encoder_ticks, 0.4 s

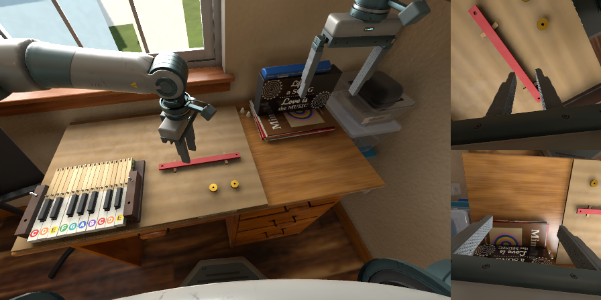R joints 109 55 -88 112 -73 102 -121, 527 -310 281, 0 0 -100, 0 100 0, 128. L joints 96 28 -97 121 -88 83 -17, 482 77 109, 0 0 -100, -94 34 0, 38. Torso joints 648. Base. Camera 130 -7 576, 61 -5 -79, -8 -100 0
3288,2676,1047,3323,1215,3209,669,128,3136,2368,939,3429,1041,2997,1855,38,648,0,0,2048

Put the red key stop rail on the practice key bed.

3286,2677,1046,3325,1214,3206,669,128,3133,2284,933,3339,1045,2985,2078,38,650,0,0,2048
